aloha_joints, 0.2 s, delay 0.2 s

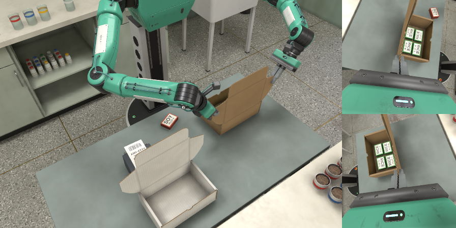R joints 64 35 -56 76 96 -78 -54, 708 -159 177, 3 63 -78, 100 -7 -1, 2. L joints 74 39 -74 78 107 -68 -54, 703 156 177, 4 -62 -79, -100 -8 1, 2. Torso joints 677. Base. Camera 1301 -702 1048, -58 34 -74, 54 84 -5
[1.283, 0.689, -1.289, 1.367, 1.860, -1.191, -0.936, 0.02, 1.118, 0.616, -0.983, 1.329, 1.681, -1.365, -0.945, 0.02, 0.677, 0.000, 0.000, 0.000]

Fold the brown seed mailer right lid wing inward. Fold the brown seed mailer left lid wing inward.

[1.275, 0.781, -1.335, 1.587, 1.659, -0.985, -0.502, 0.04, 1.072, 0.710, -1.013, 1.551, 1.529, -1.174, -0.553, 0.04, 0.678, 0.000, 0.000, 0.000]
